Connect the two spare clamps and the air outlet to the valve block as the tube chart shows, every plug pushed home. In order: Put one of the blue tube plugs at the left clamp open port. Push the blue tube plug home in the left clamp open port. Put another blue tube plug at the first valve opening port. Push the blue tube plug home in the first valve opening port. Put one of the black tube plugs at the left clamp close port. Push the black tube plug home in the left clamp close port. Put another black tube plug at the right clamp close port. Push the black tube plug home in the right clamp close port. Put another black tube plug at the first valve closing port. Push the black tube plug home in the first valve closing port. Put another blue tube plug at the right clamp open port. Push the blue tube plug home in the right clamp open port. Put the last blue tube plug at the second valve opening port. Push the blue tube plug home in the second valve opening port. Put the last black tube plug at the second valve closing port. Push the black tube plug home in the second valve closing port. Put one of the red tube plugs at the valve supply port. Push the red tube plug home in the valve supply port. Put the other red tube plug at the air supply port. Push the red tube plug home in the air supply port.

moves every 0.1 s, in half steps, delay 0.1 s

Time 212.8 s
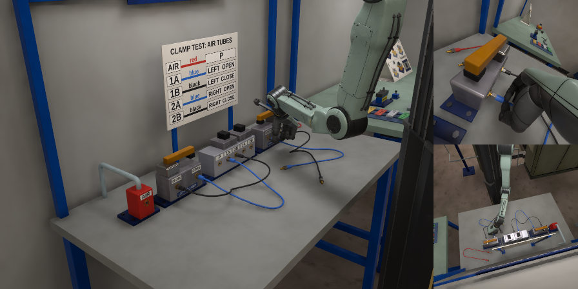C522 R562659640481598506567509574000t522544630i525566632m508552589r487548580e596600535

Rt503523486i504479485
Ri504480486m500500496r500500496
Rt503519488i504482488m500500496r500500497
R498500502t502517490i503484490m500500496r500500497
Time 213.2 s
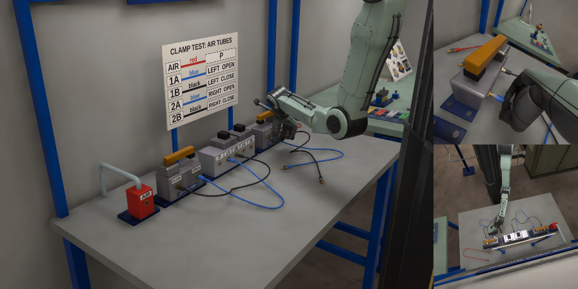C522 R562659640481598505567509574000t523547628i525564630m508552585r487548575e596600535

R495498505t502513493i503487493m500500496r500501497
R489496508t501511494i502489494m500500496r500501497
R486496511t502514492i503487492m500500496r500501497
R484498513t502516491i503485490m500500497r500501497
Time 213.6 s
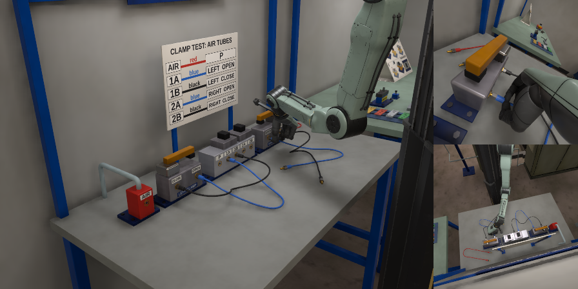C522 R562659640481598505567509574000t523547628i525564631m508552580r487549572e595599535

R482496515t503518490i504483489m500501498
R480494515500498500500t503520488i504481487r500501498
R484500513t503521487i504480486m500502499r500502499
R486500512m500501499
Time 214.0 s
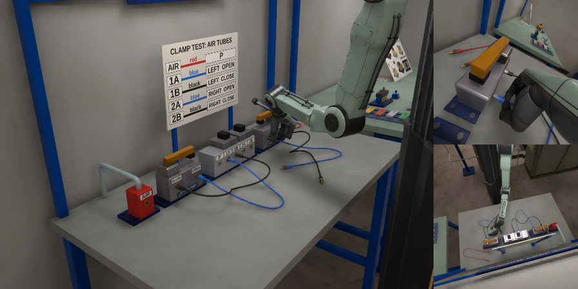C522 R561659641481598505567509574000t522548628i525564630m508553576r487550568e594599537

R486500514i504480487
R486500514
hold
hold
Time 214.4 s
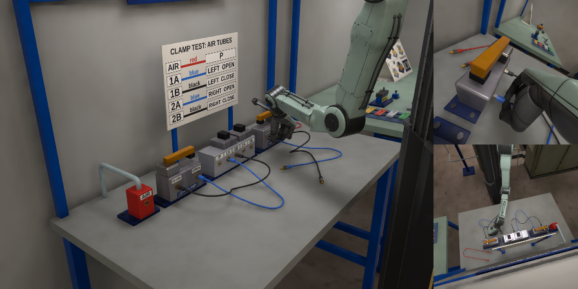C522 R561659641481598505567509574000t522548628i525564630m508554576r487552568e594599537

R493498507
R498498502
R504500499
R507500495
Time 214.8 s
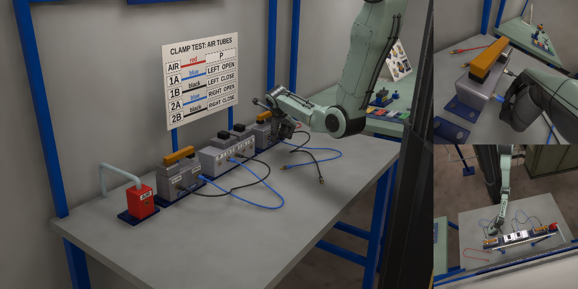C522 R561659641480598505567509574000t523548628i525564630m508554576r487552568e595599536

R505500495
Rt503519489i504482488
Rt503519488i504481487
Rt503520488i504480487
Ri504481487
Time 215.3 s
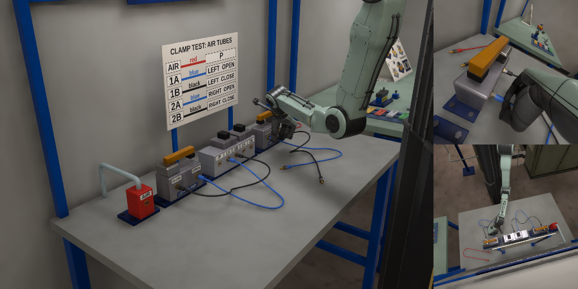C522 R561659641481598505566509574000t523547628i525564630m508554576r487552568e595599536

R502500498t502513492i503488492m500500502r500499502
R500500500t500499497i500502497m500498509r500497508
Rt500489501i499512500r500499508
R504496497t499487502i498514501r500497508
R506484497t500488502i498512501m500500503r500499506
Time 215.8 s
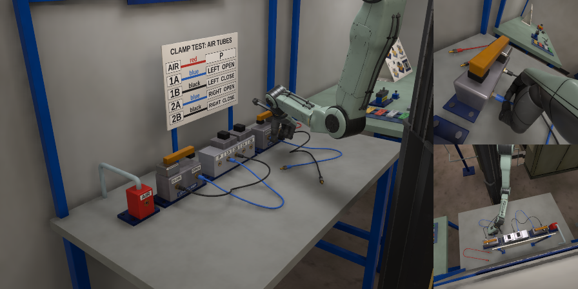C522 R561659641481598505567509574000t522544627i525568629m508552583r487550574e595599536

R505474495t500495500i499504500m500500505
R506468487500494500500t500500499
R507470479500486498500
R509480466502476498500t500501500i500499500
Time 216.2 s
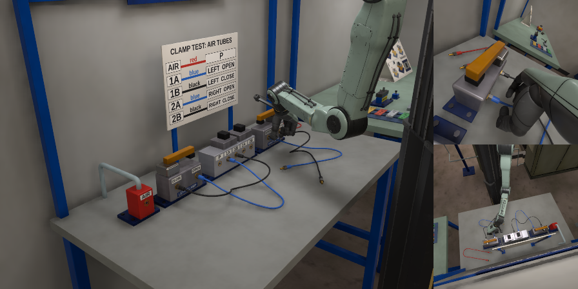C522 R562654639481598505565509575012t522534629i523579630m508552588r487549580e596600534

R509490456502468498500
R508500452502464498500
R506508452502464500500
R506512452502464500500
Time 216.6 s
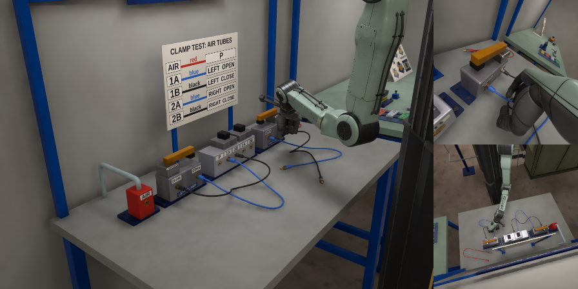C522 R564651630482598502547507588011t522535629i523578630m508552589r487549580e602601523

R506512452504464497500
R506512450504464499500
R506514450502464500500
R506514452502466500500
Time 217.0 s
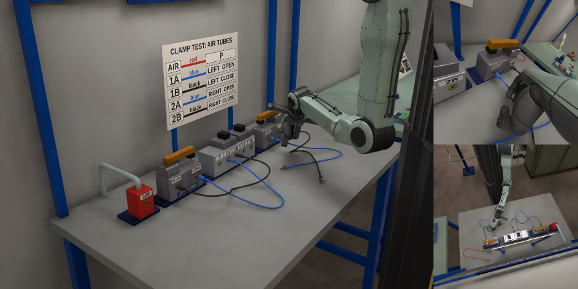C522 R566654619483599499520504598011t522535629i523578630m508552589r487549580e608601510

R506514452502466500500
R504514453502464500500
R504514453504464499500
R507518454504466501500
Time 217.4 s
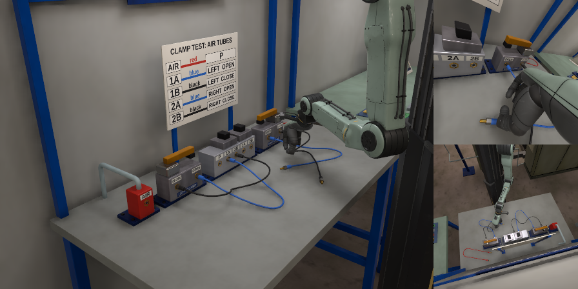C522 R567657608485599496493503600011t522535629i523578630m508552589r487549580e611600499

R505520459502468502500
R503522471502474500500
R502522486502484500500
R501514494
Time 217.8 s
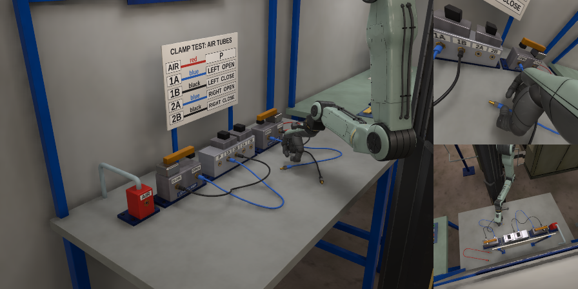C522 R568661600486599496469500595011t522535629i523578630m508552589r487549580e612598492

R500504498498498500500
hold
hold
R499512508500496500500
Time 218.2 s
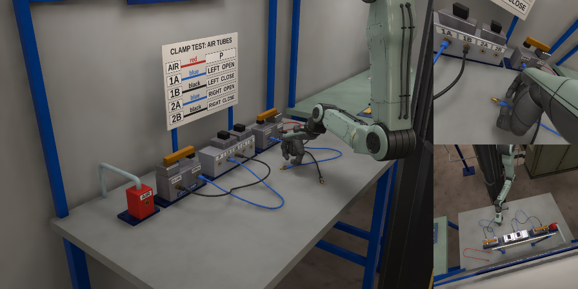C522 R568663599486599495466500594011t522535629i523578630m508552589r487549580e611598492

R496526515500492500500
R496532515500492500500
R498532512500492500500
R499526504
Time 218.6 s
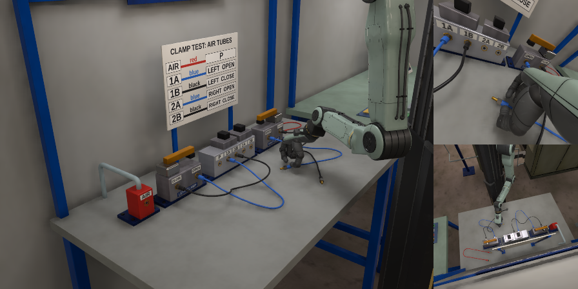C522 R568667601486599494462500592011t522535629i523578630m508552589r487549580e610599495

R500518500
hold
hold
R500502500i500499500
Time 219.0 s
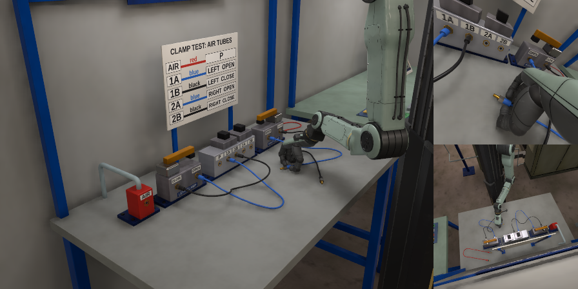C522 R567671602486599494460500592010t522535628i523578630m508552589r487549580e609600497

Rt500504500i501495500
hold
Ri500496500
Ri500496501
R500502500t500501501i500496501
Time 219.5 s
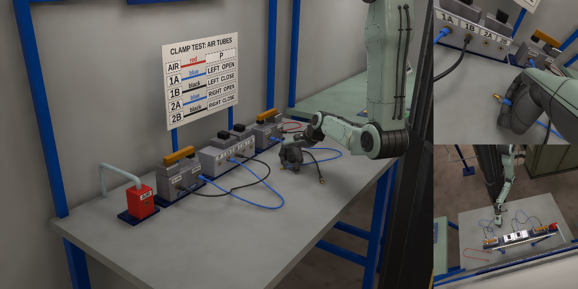C522 R567672602486599494460500592005t522539628i524573630m508552589r487549580e609600497

Rt500502500i501496500
Rt500503500i501495500
Rt500502499i500497499r500500499
Rt501507496i501492495m500500497r500500497
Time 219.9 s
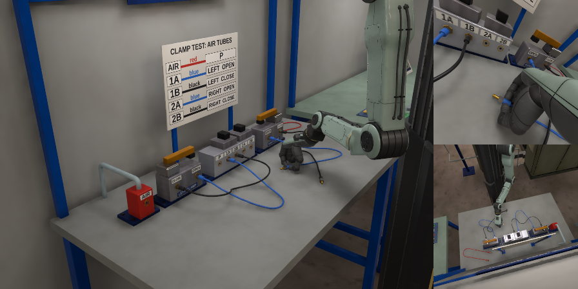C522 R567671602486599494460500592001t522540628i525569631m508552589r487549580e609600497

Rt501513493i502488492m500500496r500500496
Rt502514493i503487492
R500498500t502515493i503486493m500500496r500500497
R500486500t502514494m500500496r500500497
